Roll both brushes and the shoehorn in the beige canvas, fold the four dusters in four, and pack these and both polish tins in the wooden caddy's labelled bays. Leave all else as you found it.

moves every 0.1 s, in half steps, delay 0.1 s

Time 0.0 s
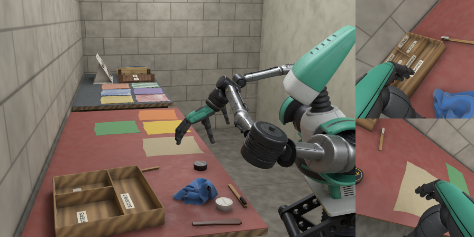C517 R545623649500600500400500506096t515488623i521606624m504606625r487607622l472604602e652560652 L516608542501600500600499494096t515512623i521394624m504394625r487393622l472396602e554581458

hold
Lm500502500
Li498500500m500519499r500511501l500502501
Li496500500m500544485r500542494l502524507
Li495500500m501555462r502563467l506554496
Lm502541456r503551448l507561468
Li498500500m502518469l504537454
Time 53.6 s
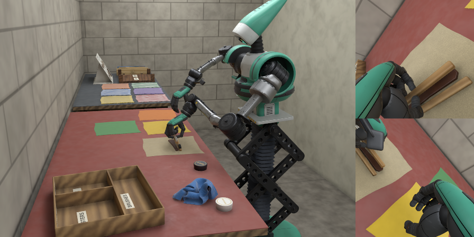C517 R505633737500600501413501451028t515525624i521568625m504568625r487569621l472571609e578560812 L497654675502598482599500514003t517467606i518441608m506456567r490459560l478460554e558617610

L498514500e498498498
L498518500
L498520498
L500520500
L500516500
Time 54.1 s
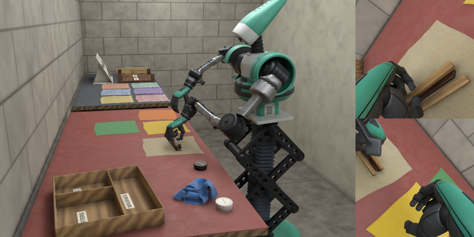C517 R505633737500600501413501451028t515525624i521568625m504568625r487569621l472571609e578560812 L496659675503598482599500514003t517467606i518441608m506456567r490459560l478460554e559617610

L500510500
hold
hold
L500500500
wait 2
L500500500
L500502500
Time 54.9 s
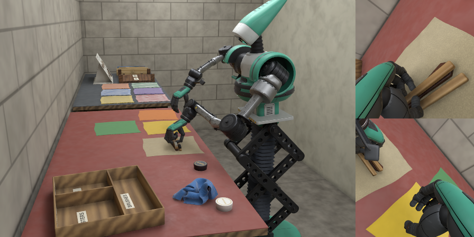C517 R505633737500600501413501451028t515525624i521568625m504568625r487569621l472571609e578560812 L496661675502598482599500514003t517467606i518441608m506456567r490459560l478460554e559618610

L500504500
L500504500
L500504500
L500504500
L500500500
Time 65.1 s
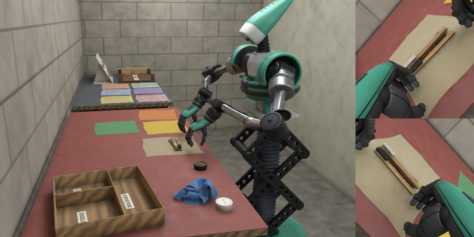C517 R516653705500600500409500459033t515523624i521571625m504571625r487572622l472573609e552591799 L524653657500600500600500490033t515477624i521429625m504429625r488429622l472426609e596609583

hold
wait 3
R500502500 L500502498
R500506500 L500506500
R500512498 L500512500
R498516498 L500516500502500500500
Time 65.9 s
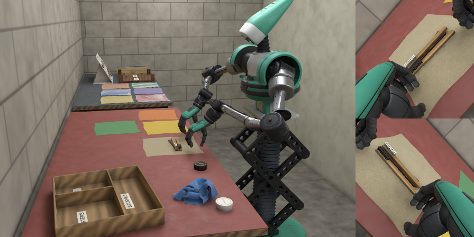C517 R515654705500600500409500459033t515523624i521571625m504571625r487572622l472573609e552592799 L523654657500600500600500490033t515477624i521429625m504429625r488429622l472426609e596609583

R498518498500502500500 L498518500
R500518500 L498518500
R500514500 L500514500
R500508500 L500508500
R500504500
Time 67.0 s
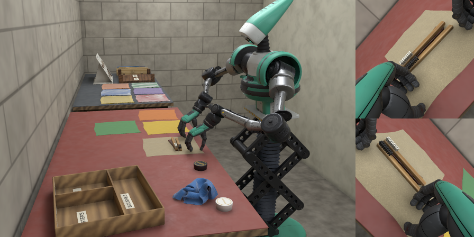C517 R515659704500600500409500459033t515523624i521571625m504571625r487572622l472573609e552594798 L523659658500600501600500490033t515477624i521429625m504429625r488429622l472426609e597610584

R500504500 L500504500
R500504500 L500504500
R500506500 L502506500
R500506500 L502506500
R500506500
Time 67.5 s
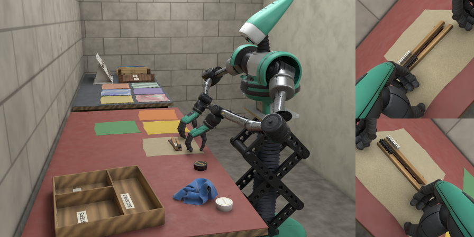C517 R515660704500600500409500459033t515523624i521571625m504571625r487572622l472573609e552594797 L523660658500600501600500490032t515477624i521429625m504429625r488429622l472426609e598610584

L500506500t500498500i500501500r500504500l500505500
Lt501493499i500503500m500502500r500505500
R500506500 Lt501488498i500506499m500503499
Ll500502500
Lt500496500m500502500r500502500l500503500
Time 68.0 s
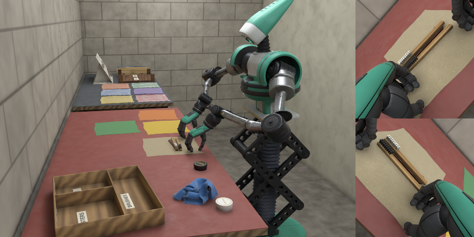C517 R515660704500600500409500459033t515523624i521571625m504571625r487572622l472573609e552594797 L523660658500600501600500490019t516467622i521433624m504432624r488433622l472431609e598611584

Lt500502501r500503500
Lt500504501i500500501l500503500
Rt501502500i500498500m500498500r500498500l500499500 Li500500501r500502500
Rt501510498i500496499r500495500l500495500 Lt500504501i500499501r500499500l501500500
Rt502521495i500490498m501495499 L500506498t500505501i500498500m500499500r500496500l500496500
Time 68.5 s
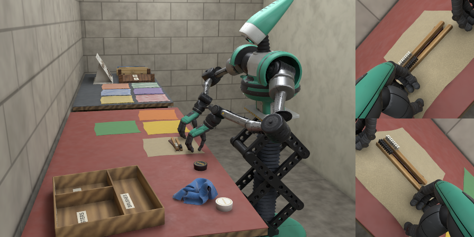C517 R515660704500600500409500459030t515524624i521569625m504570625r487570622l472571609e552595797 L523660658499600501600501490021t515469623i521434625m504433625r488436622l472435609e598611584

R500504500t503527492i499487497m501494498r500496500 Lt500506501i500497500m500498500r500494500l500494500
Rt502521492i499489497m500493498r500497500l500497500 Li500499500m500500501r500497500l500496500
R502502500t501509497m500494499r500495500l500496500 Li500499501
R500502500t499497502i500499500m500497500l501496500 Lt499503501i500498501m500499500r500502500l500502500
R500504500t499493504i500500501m500500501r500496500l501496500 Lt500496500i500501500m500500499r500505500l500505500
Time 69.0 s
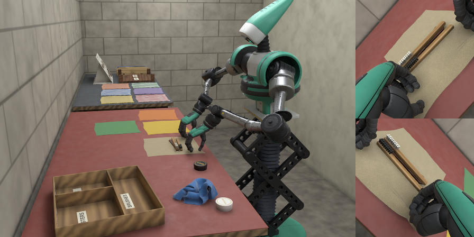C517 R515661704500600500409500459000t517547618i520559623m504561623r487563622l472565609e552595797 L523660658500600501600500490024t515472624i521433625m504433625r488432622l472430609e598610584

Rt499491504i500501501r500497500l500497500 Lt500490498i500504499m500502499
Rt499492504i501502502m500501502r500497500l500497500 Lm500502500
Rt499494502 Lt501492498i500504499m500502500
Rt500494502i501503501m500502501r500501500l500501500 Lt501491497i500506498m500503499r500501500l500501500
Rt500491502i500506501m500504501r500505500l500505500 Lt499510502i500498501m500500501r500497500l500497500
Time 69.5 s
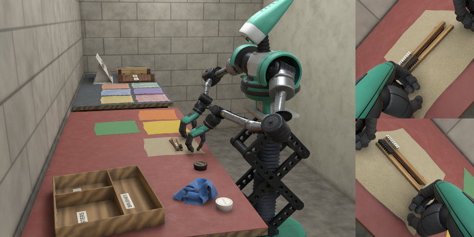C517 R515661704499600500409499459007t515538622i521559624m504561624r487559622l472561609e552595797 L523660658500600501600501490009t516460621i521437624m504435624r488437622l472435609e598610584

R500500500500500500500t500490502i500507501m500505501r500507500l500507500 L500500500500500500500t499512503i500497502
Rt500490502i500506501 Li500495502
Rt499491502i500504501
Rt499492501i500501500 Lt500503501i500496501
Rt499493501 Lt500504501
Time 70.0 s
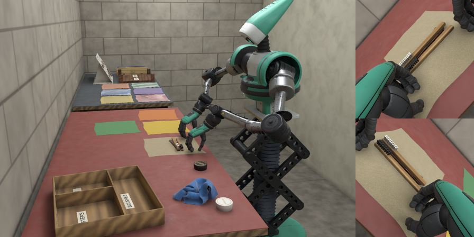C517 R515660704499600500409499459022t515529624i521566625m504566625r487566622l472568609e552595797 L523660658499600501600501490020t515470624i521435625m504435625r488434622l472432609e598610584

Rt499494501 Lt500504501m499499501
Ri500501500r500499499l500499500 Lt500503501i500498501m499500500r500501500l500501500
Rt500501500i500500501r500496499l500496500 Lt500501501i500500501m500501500
R500506500t501512497i500495499m500497499r500496500 L500506500t500501501
Rt500503500i500499500m500499500r500499500l500499500
Rt501512497i500494498m500497499r500498500l500498500 L500508500t501500500i500501500m500502500r500502500l500502500
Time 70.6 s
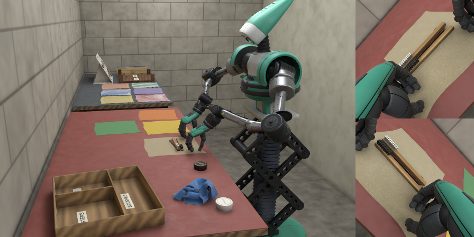C517 R515661704499600500409499459015t515534623i521564625m504564625r487563622l472565609e552595797 L523660658499600501600501490020t515470625i521435626m504435625r488434622l472432609e598610584

R500506502t502520492i499489496m500494498r500498500l500498500
Rt503527488i499485495m500491497 Li500502499m500501500
Rt502517492i500490496m500494498r500498500l500498500
R498504500t501508497i500493498m500497500r500498500l500498500 Lt501499500
R498506500t501499502i500496500m500500501r500497500l500497500
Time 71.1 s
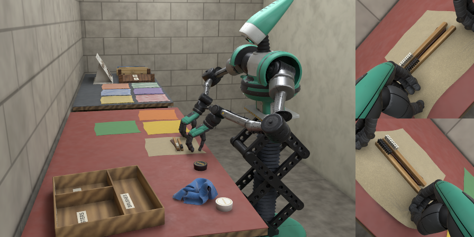C517 R515661704499600500409499459000t515551617i521557622m504557622r487560622l472562609e553595797 L523660658500600501600501490018t515470624i521437625m504437625r488436622l472434609e598611584

Rt501495504i500498501m500501502r500497500
Rt501493504i500500501r500497500l500497500 Lt501499500
Rt501494503r500497500l500497500 Lm500501500r500501500l500501500
Rt500495502i500502501r500499500l500499500 Lt501496499i500501499r500504500l500505500
Rt500493502i500504501m500503501r500503500l500503500 Lt501488497i500505499m500503499r500506500l500506500
Rt500490503i500506502m500505502r500506500l500506500 Lt502481494i500509497m500505498
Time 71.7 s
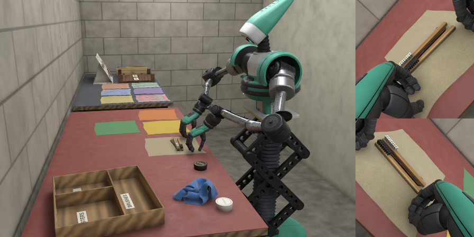C517 R515661704499600499409499459000t515543622i521555623m504556623r487556622l472558609e553595797 L523660658500600501600500490016t515469624i521438625m504437625r488439622l472437609e598611584

Ri500505502m500504502 Lt502483494i500509498m500505498
Rt500489503i500506502m499504502 Lt502484493i499509497m500506498r500502500l501502500
R502506502i501506502r500499500l501499500 L500506498t501490496
Rt500491503i501504502m500502502 Lt499512505i500495502m500496502r500499500l501500500
Ri501505502m500502502r500499500 L500508498t500504503i500500501m500497502r500501500l500501500
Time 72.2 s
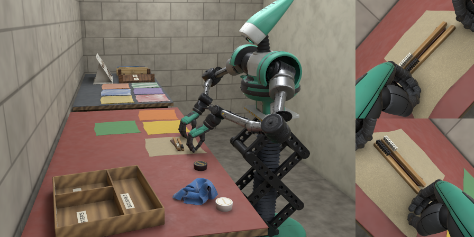C517 R515661704499600499409499459005t515539623i521558624m504559624r487561622l472563609e553595797 L523660658499600501600501490000t515453619i520444623m504445623r488443622l473442609e598611584

Rt500496501i500502501m500501501r500496500l500496500 Lt500510504i501497502m500498502r500498500l500498500
Rt501508497i499496498m500498499r500494500l500495500 Lt500501501i500497501m500499501r500502500l500501500
Rt502517494i499491497m500495498l500495500 Lt501494498i500501500m500501500r500502500l500502500
R500506500t502518493 Lt501491497i500502499m500502500
Rt503521489i500488495m500494498 L500508498t502485494i500506498m500504499
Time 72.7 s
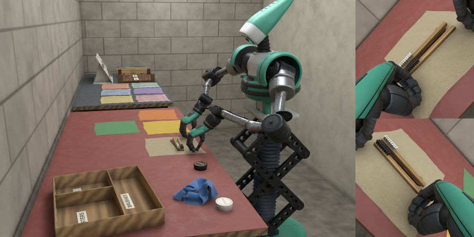C517 R515661704499600499409499459000t516546621i520555624m504555623r487554622l473557609e553595797 L523660658499600501600501490000t516457622i521445624m504443624r488444622l473443609e598611584

R500506500t503519490 Lt502486494r500501500
Rt503520489i499487494m500496498r500499500l500499500 Lt502485493i499507497m500503499l500501500
R500500500500500500500t500489505i500502502m500503503r500502500l500502500 L500500500500500500500t500509504i500499502m500499502r500499500l500498500
Rt501495503i499501501m500502502r500499500l500499500 Lt501500500i500501500m500499501r500501500l500501500
Rt502509497i500494498m501498500 Lt502488495i500507498m500503499r500502500l500502500
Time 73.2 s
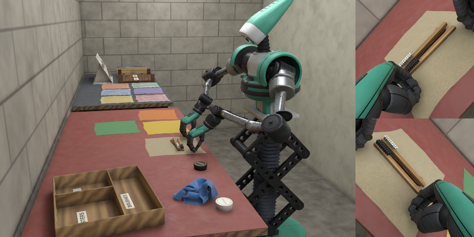C517 R515661704499600499409499459000t515545622i521556624m504554624r487554622l473557609e553595797 L523660658499600501600501490000t515456623i521445625m504445624r488445622l472443609e598611584

Rt504526487i499487494m501493497r500497500l500497500 Lt504477489i499511495m500506497r500504500l500504500
Rt504526486i499486494m501493497 Lt503479490
Rt500491503i500501501m500503501r500503500l500501500 Lt500510503i500499501m500498501r500497500l500498500
Rl500504500 Ll500496500
Rt500493503i500502501m499501501r500499500l500501500 Lt501507503i501498501m500499501r500501500l500499500
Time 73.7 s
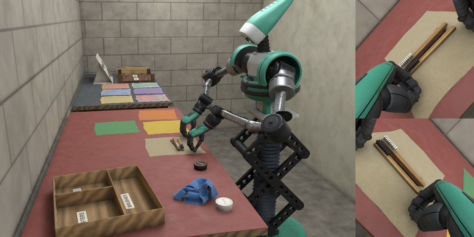C517 R515661704499600499409499459000t515545622i521555625m505554624r487554622l472555609e553595797 L523660658499600501600501490000t514455622i521445625m504446624r488447622l472445609e598611584

R498500500t500501502i500497501m499497501r500495500l500494500 L498500500t501499502i500503501m500503501r500505500l500505500
R498498500l500494500 L498498500
R498494500t500504500i500495500m500495500r500495500l500494499 L498496500t500496500i500505500m500505500r500505500l501506500
R498490500t500504499i500493498m500494499 L498492500t500495500i500507499m500505500
R498486500t501505498m500499499 L498486500498500500500t501488495i499508497m501503498
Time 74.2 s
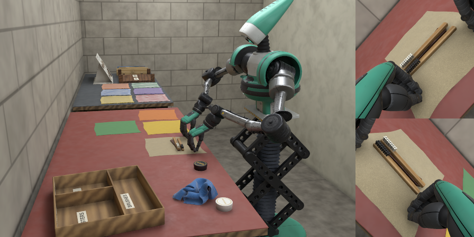C517 R515660704499600500409499459000t514543625i521554626m504551626r487549622l472550609e552594798 L522659658499600501600501490000t515458625i521447626m504449626r488451622l472450609e598610584

R498486500500500498500t503522491i499487495m501495497 L498484500t504469485i498518492m501508495
R498486500t505538479i498479490m502491494 L498486502500500498500t507452472i497526486m502514492
R498486500t507545471i497474486m502487493 L498486502500500498500t502491497i500503498m500501499r500496499l500497500
R498488500502498500500t503521490i498485494m500494497r500503500l501504500 L498488500t502503500i500498500m501499500l500496500
R498492500t503518490i499486494 L500492500i499500500m501499500r500497500
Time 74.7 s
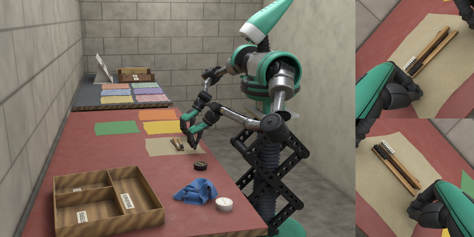C517 R514656704500600500409500459000t513549623i521552626m503550625r487547622l472549609e552593798 L522655658500600500600500490000t513454624i522448626m503450625r488451621l473450609e596610584

R500494500t502505496i500493497m501498499 Lt503480490i498513495m501506497
Rm500498499 Lt504474487i498516493m500507496
Rt501510495i498492497m500497499 Lt503484493i499510496m500504498
Rt501509496i498493498m500498499 Lt502493497i499505498m500502499
Rt500500499i499498499m500501500 Lt501501500i498500500m500500501
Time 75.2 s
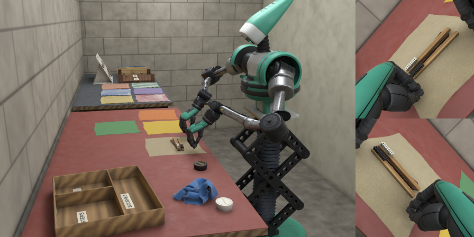C517 R514655704500600500409500459000t514546622i523552626m503549625r487550622l473553609e552593798 L522655658500600500600500490000t514453623i523450625m503450625r488449622l473447609e596610584

Rt500499500i499498500 Lt501501500i499501500
hold
hold
Rt500501499 Lt500499499i500501499
hold
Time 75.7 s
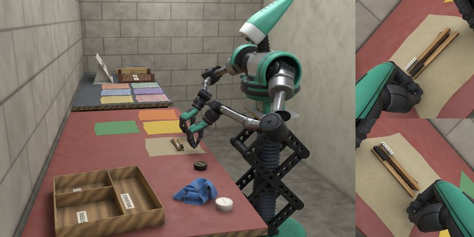C517 R514655704500600500409500459000t514544623i522552626m503550625r487550622l473553609e552593798 L522655658500600500600500490000t513456623i522449626m503450626r488449622l473447609e596610584

Lm501500500
hold
R500500500
hold
Lm500501499
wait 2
Rm500499500
hold
Rt500500501i500501500m500502501r500503500l499502501 Lt500500499i502495501m500498500r500498500l499498500
R502500500t500488502i502512502m500511502r500513501l498511502 Lt500512501i503485503m500489501r499487501l497488502
R504500501t500474502i501524502m499521502r499523501l498521502 L502500500t500526501i502473503m499478502r499475501l498478501
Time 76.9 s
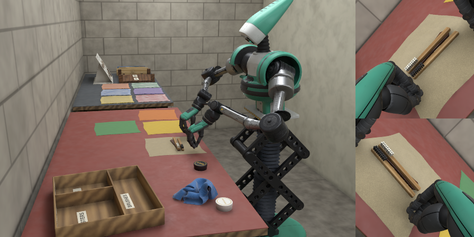C517 R514655704500600500409500459000t514543623i522553626m503551625r487552622l472554609e552593798 L522655658500600500600500490000t513458623i522450625m504449625r488448622l472446609e596610584

R506500501t500470500i500530500m500523500r500525500l500526500 L506500501t501529500i500470500m500478500r500473500l499475500
R506500501i499519498m501521499r501515499 L508500502i500478499m500485499l502482498
R506500501t500490499i498508498r501510499l502510498 L506500501t501509500i498487498m501488499l502490498
R506500501l501504499 L506502501i499495498l502496499
R508500502 L508502502
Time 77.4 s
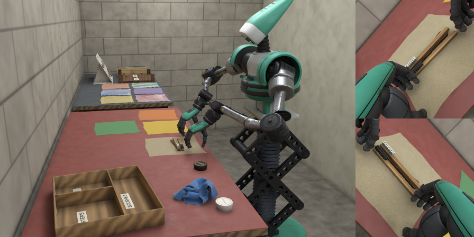C517 R516655704500600500409500459054t514512624i522581626m504580626r487580622l472582610e552593798 L523655658500600500600500490053t514488624i523418627m504422625r487419622l472418609e597610584

R508500500t501501501 L508500502i499501499
R508500500 L506500501
R506502499i499499499 L506500501t501499500i499501500
R506502501 L506500501
R508500502498502498500 L506500501
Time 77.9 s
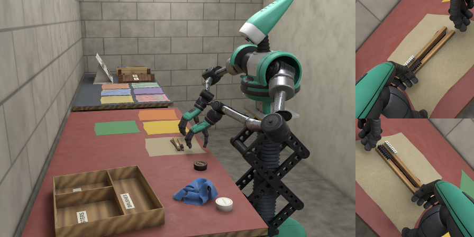C517 R517656704500600500409500459053t515513625i521581626m504581626r487581622l472583609e553593798 L525655658500600500600500490054t514488624i521419626m504419625r487419622l473417609e598610584

R508500502 L506500501
R506500501500500500500 L508500502
R506500501 L508502502
R506500501
R504500501 L504500501
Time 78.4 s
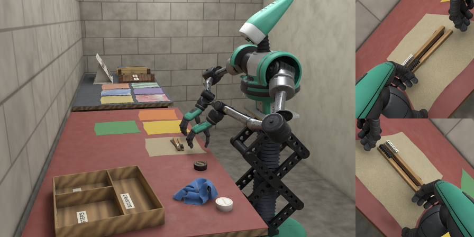C517 R519656705500600500409500459053t515513625i521580625m504581626r487581622l472583609e553593799 L527656659500600500600500490054t515488624i521419626m504419625r487419622l473417609e598610583

R502500500
L502500500498500500500
hold
hold
R500500500
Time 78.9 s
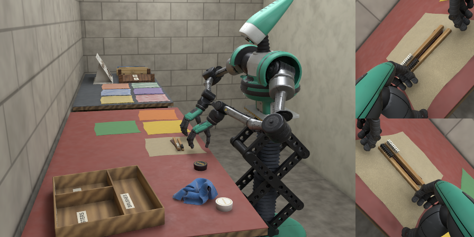C517 R520656705500600500409500459053t515513625i521580625m504581626r487581622l472583609e554594799 L527656659500600499600500490054t515488624i521419626m504419625r487419622l473417609e598610584

R500504500 L500504500
R500508500 L500508498
R500510498 L500510498502500500500
R502510498 L500510500
R502510500 L500508500
R500508502 L500506500
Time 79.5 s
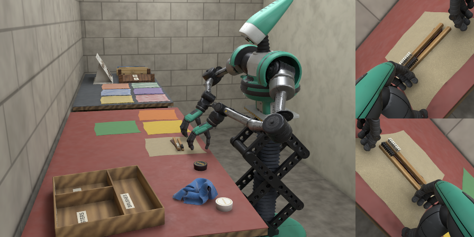C517 R520658705500600500409500459053t515513625i521580625m504581626r487581622l472583609e554595799 L527658659500600500600500490054t515488624i521419626m504419625r487419622l473417609e599610584

R500504500500500502500 L500506500
R500502500
hold
hold
hold
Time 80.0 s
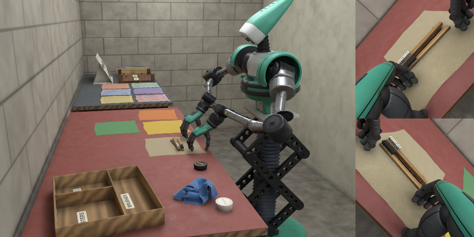C517 R520659705500600500409500459053t515513625i521580625m504581626r487581622l472583609e554595799 L527659659500600500600500490054t515488624i521419626m504419625r487419622l473417609e599611584

R500500500 L500500500
R500502500 L500502500
R500504500 L500506500
R500506500 L500506500
R500506500 L500504500
R500504500 L500506500
R500506500 Li500500499
